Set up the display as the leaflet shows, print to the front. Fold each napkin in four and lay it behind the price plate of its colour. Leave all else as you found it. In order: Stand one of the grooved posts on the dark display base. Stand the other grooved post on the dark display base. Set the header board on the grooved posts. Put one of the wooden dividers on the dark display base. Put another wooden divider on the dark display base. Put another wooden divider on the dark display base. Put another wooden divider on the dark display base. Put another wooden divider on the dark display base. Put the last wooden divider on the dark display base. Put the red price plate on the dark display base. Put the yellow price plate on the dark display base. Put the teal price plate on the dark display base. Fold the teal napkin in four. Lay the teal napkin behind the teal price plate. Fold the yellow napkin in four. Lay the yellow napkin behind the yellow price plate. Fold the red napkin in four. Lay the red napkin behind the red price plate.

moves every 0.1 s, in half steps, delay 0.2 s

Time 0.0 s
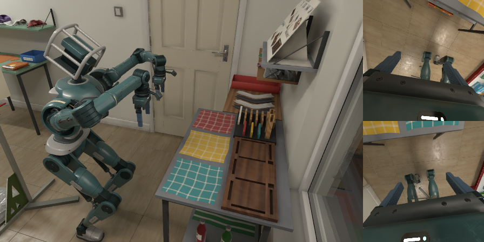C532 R457656503499600500483500402110e415613443 L471667592501600501482501402110e435624656

hold
E508490
E529465
E555434
E574409
E578404
E564421
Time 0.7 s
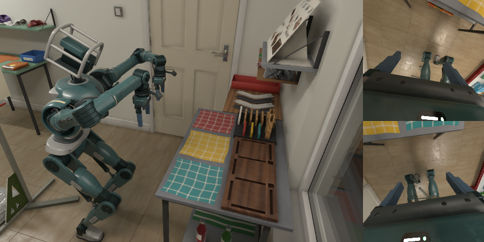C532 R457656503499600500483500402110e415613443 L471667592501600501482501402110e435624656

hold
hold
hold
hold
hold
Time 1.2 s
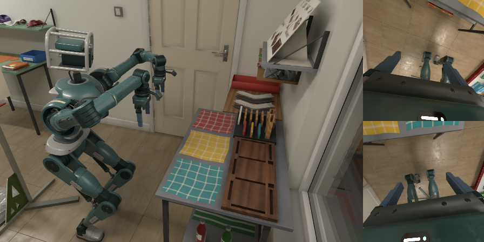C532 R457656503499600500483500402110e415613443 L471667592501600501482501402110e435624656

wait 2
E498505
E490525
E477556
E463590
E452617
E446630
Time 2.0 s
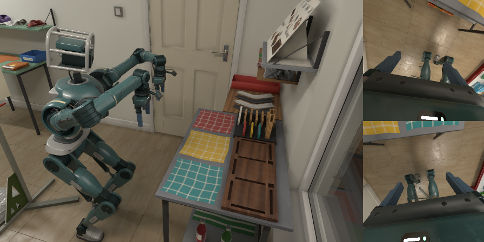C532 R457656503499600500483500402110e415613443 L471667592501600501482501402110e435624656

E447628
E456608
E470574
hold
hold
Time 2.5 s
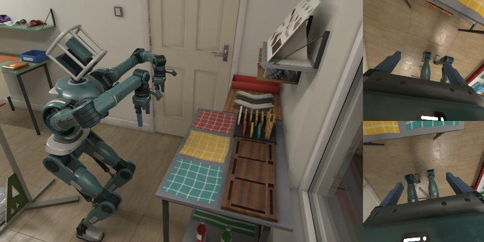C532 R457656503499600500483500402110e415613443 L471667592501600501482501402110e435624656

hold
hold
hold
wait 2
B501501498
B503503492
